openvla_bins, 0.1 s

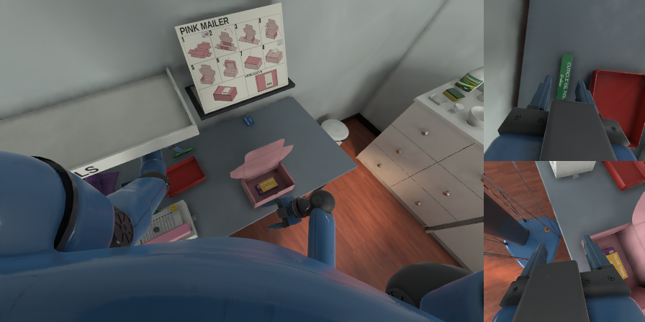R 105 218 707, -66 40 63, -26 -92 30, 72. L -333 -78 964, 33 31 89, 47 77 -44, 48. Base. Head 10 60. Camera 856, 0 -50 -87

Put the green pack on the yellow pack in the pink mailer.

128 128 128 128 128 128 196 130 131 133 128 127 126 131 128 128 128 128 128
